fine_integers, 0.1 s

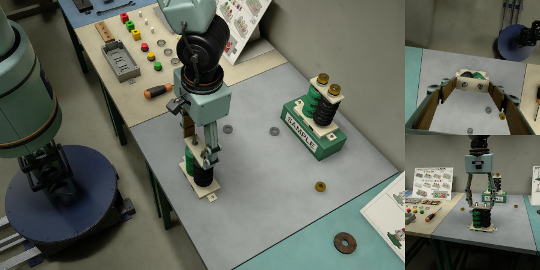R 425 -524 164, -4 0 -100, 0 100 0, 99. Camera 159 -1014 970, 29 52 -81, 87 -49 0
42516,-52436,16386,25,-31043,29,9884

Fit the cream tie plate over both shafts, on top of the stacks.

42449,-52530,15833,26,-31405,-24,9043
